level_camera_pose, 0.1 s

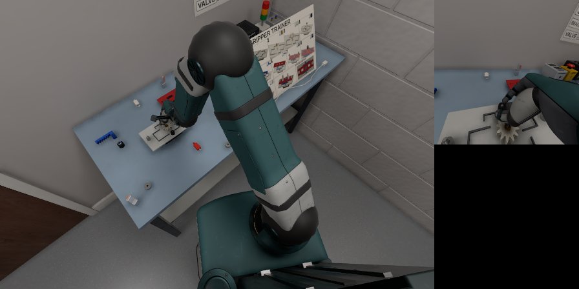R -229 684 504, -51 86 -1, -10 -4 99, 10, tips 17 29 124, 16 64 126, 6 44 67. Base. Camera 751, 0 87 49, 100 0 0
R443671376449586499490496599010t500500500i500500500m500500500 B500500500

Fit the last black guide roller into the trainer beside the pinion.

R443671376449586499490496599013t499498500
